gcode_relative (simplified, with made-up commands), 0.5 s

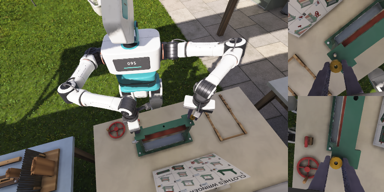R 456 6 277, 0 0 -100, 97 23 0, 29. L 412 315 297, 0 0 -100, -28 -96 0, 28. Base. Camera 726 113 1017, -54 -7 -84, 1 100 -9

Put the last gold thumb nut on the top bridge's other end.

T1 G91 G1 X0.0 Y0.0 Z0.0 A0.0 B0.0 C0.0 S0.4
T2 G91 G1 X17.8 Y-5.4 Z-17.0 A0.0 B0.0 C0.0 S0.3
